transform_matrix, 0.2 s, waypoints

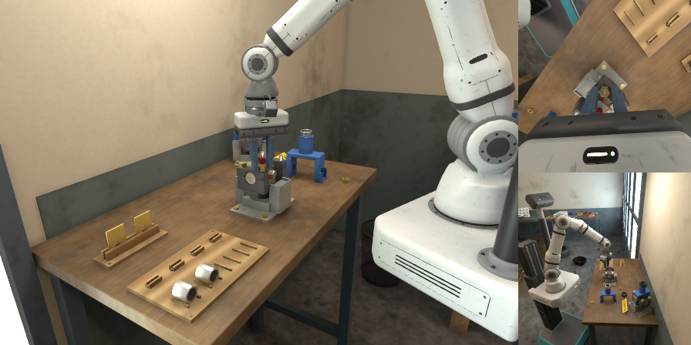R 377 326 132, 0 0 -100, 31 95 0, 24. Base. Camera -253 770 407, 77 -53 -36, -57 -82 -2
matrix: -0.951 0.308 0.001 0.377 0.308 0.951 -0.002 0.326 -0.002 -0.002 -1.000 0.132; gripper: 0.024
base: 0.000 0.000 0.000

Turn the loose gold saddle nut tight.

matrix: -1.000 -0.027 0.002 0.377 -0.027 1.000 -0.002 0.326 -0.002 -0.002 -1.000 0.133; gripper: 0.000
